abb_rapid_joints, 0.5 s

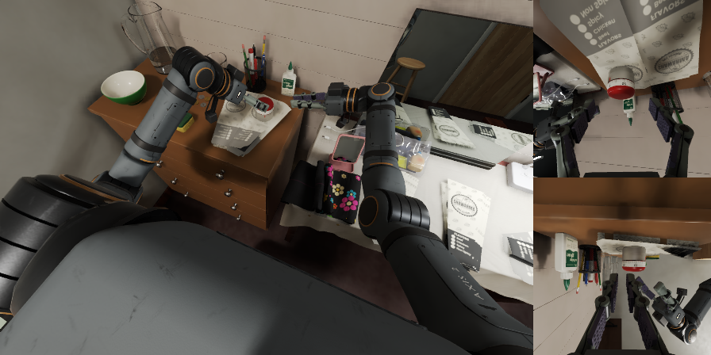R joints 48 -15 45 59 -81 -83, 624 144 97, 0 94 -34, -100 0 0, 14. L joints 10 40 122 46 -81 3, 551 264 118, 63 -22 -74, 34 94 0, 87. Torso joints 628. Camera 114 28 544, 43 19 -88, 40 -92 0
T_ROB_R: MoveAbsJ [48.4,-15.4,44.9,58.8,-81.3,-82.5], vmax, fine, tool0;
T_ROB_R: g_MoveTo 13.9;
T_ROB_L: MoveAbsJ [9.7,39.8,122.0,45.8,-80.9,3.4], vmax, fine, tool0;
T_ROB_L: g_MoveTo 86.7;
Set_torso [628.3];

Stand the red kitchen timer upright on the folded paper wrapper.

T_ROB_L: MoveAbsJ [9.3,49.6,125.7,52.8,-78.8,9.8], vmax, fine, tool0;
